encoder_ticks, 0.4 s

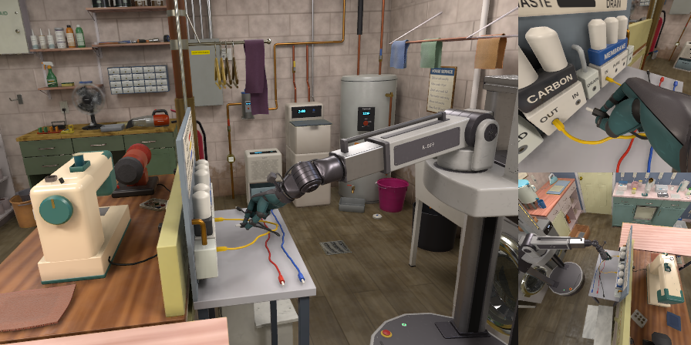R joints -22 83 113 -43 -52 118, 765 185 115, 55 30 -78, 44 -90 -4, 0, tips 16 38 122, 16 61 122, 7 33 70, -8 29 64, -17 31 57. Torso joints 699. Base. Camera 727 1209 591, 0 -96 -30, -100 1 -4
1800,2991,113,1557,1458,3388,0,16,38,122,16,61,122,7,33,70,-8,29,64,-17,31,57,699,0,0,2048

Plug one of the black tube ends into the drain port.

1823,2984,166,1484,1351,3521,0,17,53,117,18,49,119,7,32,70,-8,29,63,-16,31,57,699,0,0,2048
